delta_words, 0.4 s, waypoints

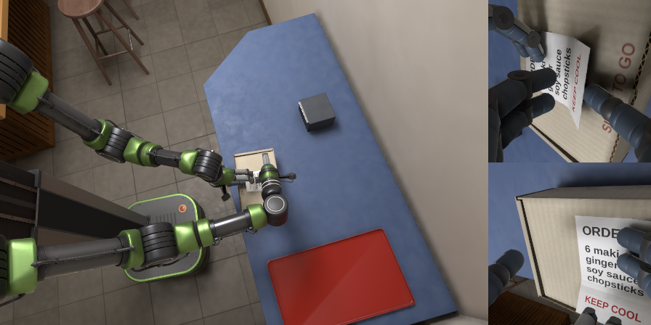R -9 1018 344, -7 85 53, 12 53 -84, 76, tips 0 -47 145, 12 46 147, -12 47 146. L -84 1027 309, 67 74 10, -73 67 -10, 22, tips 0 20 145, 12 -19 147, -12 -19 147. Base. Camera 1137, -8 93 34, 100 9 0

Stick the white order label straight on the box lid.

R left 2 down 14 near 2 tipaway 1 tipleft 1 open 21t500500500i500524498m500519499 L right 2 up 19 near 4 tipaway 1 tipright 10 open 4t500502500i500498500m500498500 B500500500
